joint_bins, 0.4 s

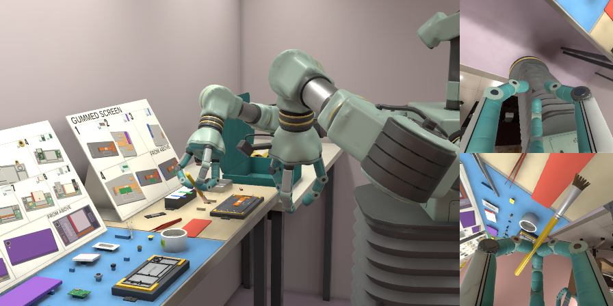R joints 87 29 -69 84 -107 87 41, 596 -31 115, 16 59 -79, -97 23 -2, 4, tips 0 -14 132, 6 6 130, -6 5 131. L joints 111 57 -82 120 -97 112 -16, 380 215 165, 0 -26 -97, 68 -71 19, 30, tips 0 23 147, 20 -12 146, -20 -11 146. Torso joints 250. Camera 416 1206 458, 8 -98 -20, -100 -8 -1

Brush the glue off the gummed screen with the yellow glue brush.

131 156 120 118 151 162 82 0 128 128 128 128 128 128 128 128 128 128 128 128 128 128 128 128 53 128 128 128 128 128 128 128 128 128 128
